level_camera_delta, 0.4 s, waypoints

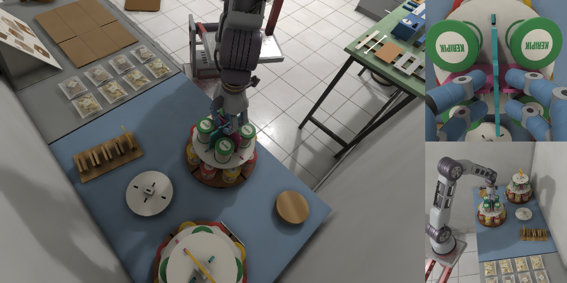R 79 547 376, 2 100 -3, 63 -3 -77, 18, tips 18 -17 146, 18 17 147, -18 16 146, -18 -17 146. Base. Camera 1543, 6 87 49, 100 -7 0

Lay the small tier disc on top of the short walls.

R456470473501520499510t500495500i500505500m500505500r500495500 B500500500
